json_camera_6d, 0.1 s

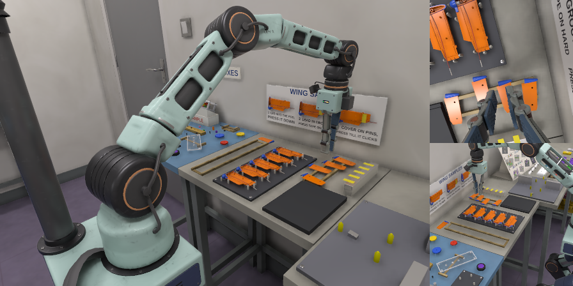R 356 9 851, 5 91 40, 75 -30 59, 19. Base. Camera 423, -7 -92 -38
{"arm": {"position": [0.356, 0.009, 0.851], "rotation": [-0.654, -0.276, 0.704, 0.755, -0.296, 0.585], "gripper": 0.019}, "base": [0.000, 0.000, 0.000]}

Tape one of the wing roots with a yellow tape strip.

{"arm": {"position": [0.400, 0.011, 0.824], "rotation": [-0.656, -0.309, 0.689, 0.755, -0.302, 0.582], "gripper": 0.019}, "base": [0.000, 0.000, 0.000]}
